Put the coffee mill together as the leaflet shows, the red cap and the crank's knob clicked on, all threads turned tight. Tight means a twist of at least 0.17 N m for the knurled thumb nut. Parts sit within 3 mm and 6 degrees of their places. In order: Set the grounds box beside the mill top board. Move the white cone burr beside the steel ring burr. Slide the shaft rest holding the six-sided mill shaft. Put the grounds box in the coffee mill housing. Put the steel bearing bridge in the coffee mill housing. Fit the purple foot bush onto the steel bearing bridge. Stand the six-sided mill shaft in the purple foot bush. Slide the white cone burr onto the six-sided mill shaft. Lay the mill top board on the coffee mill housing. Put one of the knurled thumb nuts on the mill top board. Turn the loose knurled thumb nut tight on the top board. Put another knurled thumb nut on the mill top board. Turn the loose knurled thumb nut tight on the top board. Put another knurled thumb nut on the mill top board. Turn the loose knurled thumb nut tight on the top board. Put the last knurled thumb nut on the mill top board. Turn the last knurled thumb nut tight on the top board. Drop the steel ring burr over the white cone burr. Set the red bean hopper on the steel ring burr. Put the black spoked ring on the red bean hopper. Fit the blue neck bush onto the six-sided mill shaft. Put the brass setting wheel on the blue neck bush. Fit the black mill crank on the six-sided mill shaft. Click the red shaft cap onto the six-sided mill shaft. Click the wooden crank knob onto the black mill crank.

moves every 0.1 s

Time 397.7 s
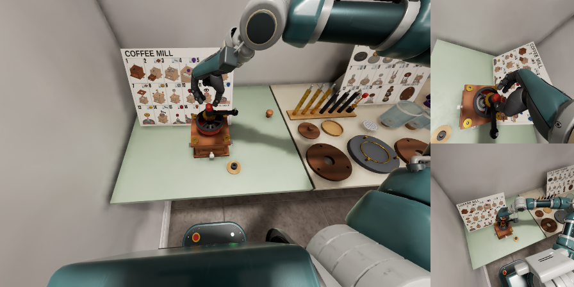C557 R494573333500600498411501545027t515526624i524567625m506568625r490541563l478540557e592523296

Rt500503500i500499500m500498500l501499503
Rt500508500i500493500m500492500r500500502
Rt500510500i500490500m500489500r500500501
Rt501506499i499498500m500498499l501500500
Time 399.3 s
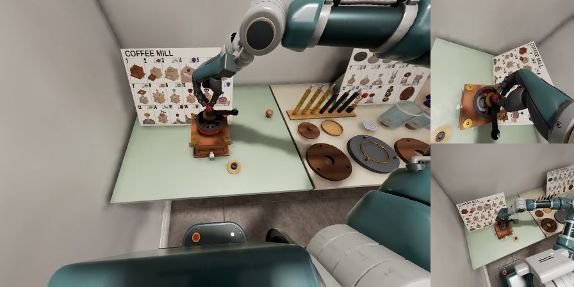C557 R494575334500600500411500545005t515537624i524557625m506558625r490540566l479539559e592522296

R501516498
Rt500501500
Rt501507498i500498499m500497499r500500499l500500499
R501515499r500500498l500501498
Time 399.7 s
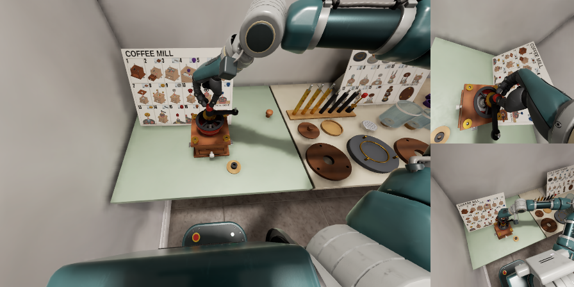C557 R494575334499600500411499545005t515538624i524556625m506559625r490540565l479539559e593523296

R501513499r500500497
R501504499
R501495498l501500499
R500494498
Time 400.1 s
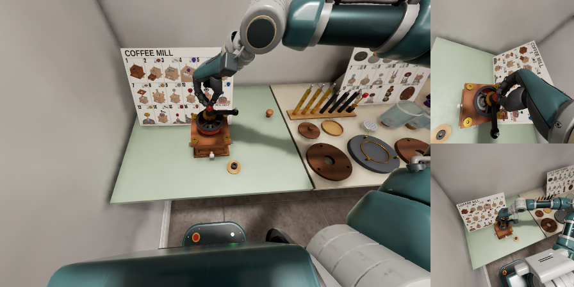C557 R494574333501600499411501545000t516542623i524555624m506557625r490540563l479540557e593522295

R499495498t500503499
Rt500502499i499499500m500498499
Rt500502499i499498500r500501499l500500499
hold
R499499499t500496501i500503501m500503501r500501500l500500501
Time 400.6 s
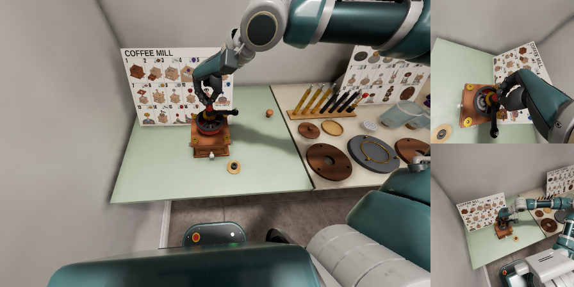C557 R494573333500600499411501545000t516544622i523555624m506555623r490541562l479540556e592522295

R499497499t500486502i501512501m500512502r500500502
R499495499t499479503i501517501m500517502r500499503
R499493499t499482502r500499503l500500502
R499489499
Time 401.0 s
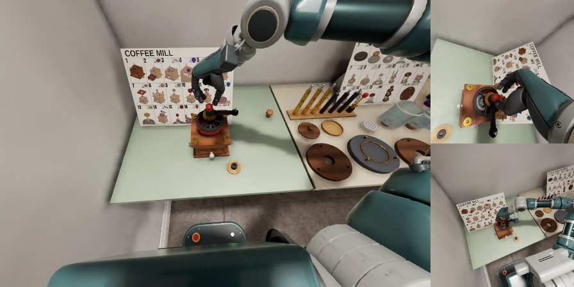C557 R494571333500600499411501545029t515526625i524570626m506570626r490540565l479540558e592522295

R499486499
R499489499
R499494499l500499501
hold
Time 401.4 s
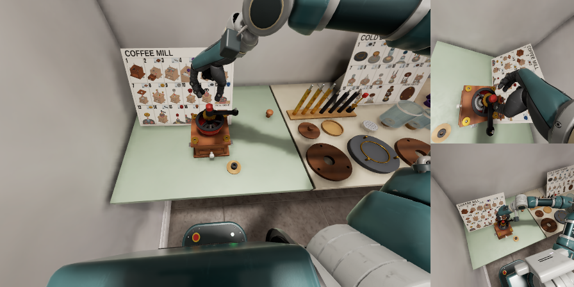C557 R494567333501600499411501545035t515522625i524572626m506572626r490540566l478539559e592521295

hold
hold
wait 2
R511505506500503500500t500497500i500503500m500503500e509503494
R525511515500507500500e515508490
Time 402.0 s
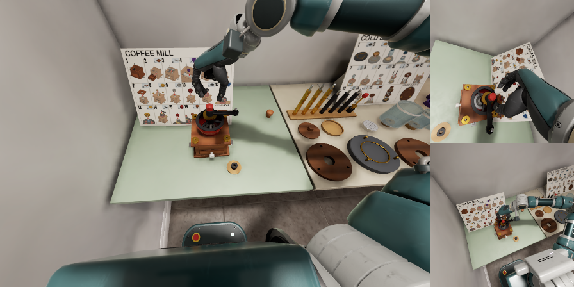C557 R497569335500600499412501547038t514520625i524573626m506573626r490540566l478539560e593521294

R538518523500512500500e523514485
R545524527500517500500e523518484
R547528528500520500500e522518483
R547529527501522499500e520517484
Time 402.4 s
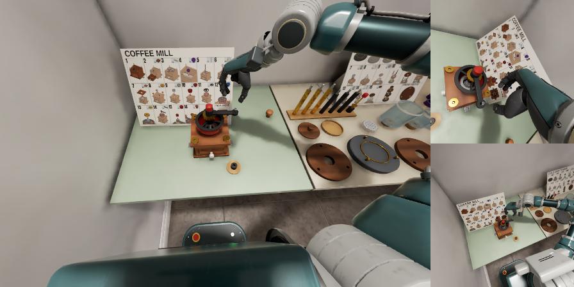C557 R515579346500600498426501567041t514519625i524575626m506575626r490540566l478539560e602527288

R546530527501523499500e517516486
R546531526500524499500e515515487
R546533526500524500500e511515490
R546533526501524500500e509514492
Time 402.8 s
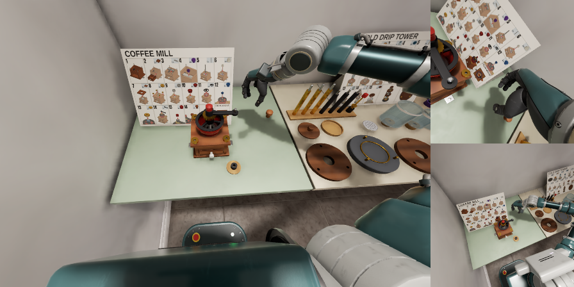C557 R535592357499600498452501588041t514519625i524575626m506575626r490540566l478539560e608533283

R546534525501524499500
R545534524500523499500
R544536524500521499500
R542536523501519499500
